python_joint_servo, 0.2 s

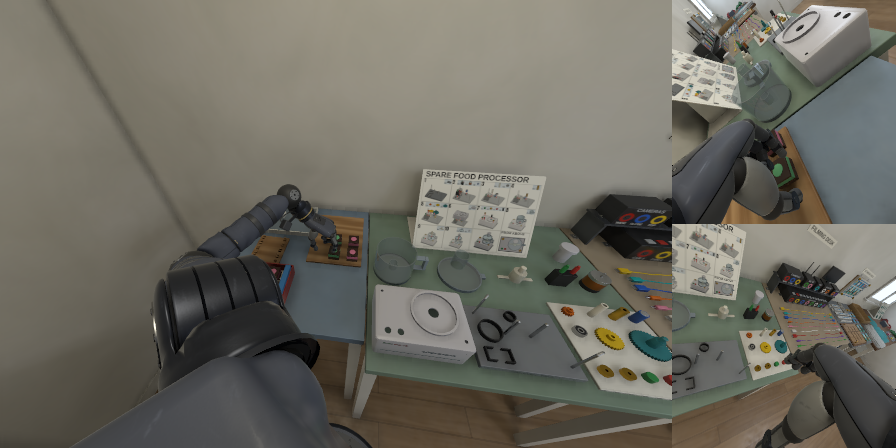R joints 82 41 -59 113 -121 100 -120, 542 -154 352, 0 0 -100, 100 0 0, 96, tips 15 -12 123, 21 106 124, 4 106 125, -13 107 122, -28 104 102. L joints -19 53 31 91 88 -80 -63, 374 518 83, -1 -1 -100, -71 70 0, 28, tips 15 -17 124, 15 -77 125, 7 -44 74, -9 -40 66, -21 -39 60. Torso joints 761. Base. Head 54 41. Camera 100 69 660, 44 61 -66, 81 -59 0
right.servo_j([1.424, 0.715, -1.038, 1.976, -2.119, 1.742, -2.088])
right.gripper.move(0.096)
right.move_thumb(0.015, -0.012, 0.123)
right.move_index(0.021, 0.106, 0.124)
right.move_middle(0.004, 0.106, 0.125)
right.move_ring(-0.013, 0.107, 0.122)
right.move_little(-0.028, 0.104, 0.102)
left.servo_j([-0.338, 0.917, 0.546, 1.587, 1.534, -1.394, -1.105])
left.gripper.move(0.028)
left.move_thumb(0.015, -0.017, 0.124)
left.move_index(0.015, -0.077, 0.125)
left.move_middle(0.007, -0.044, 0.074)
left.move_ring(-0.009, -0.040, 0.066)
left.move_little(-0.021, -0.039, 0.060)
torso.move(0.761)
base.move(0.000, 0.000, 0.000)
head.move(0.946, 0.722)

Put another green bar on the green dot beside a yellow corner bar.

right.servo_j([1.424, 0.715, -1.038, 1.977, -2.117, 1.742, -2.088])
left.servo_j([-0.185, 0.950, 0.394, 1.478, 1.524, -1.363, -1.130])
left.move_index(0.015, -0.076, 0.125)
left.move_middle(0.007, -0.044, 0.073)
left.move_ring(-0.010, -0.041, 0.065)
head.move(0.945, 0.722)
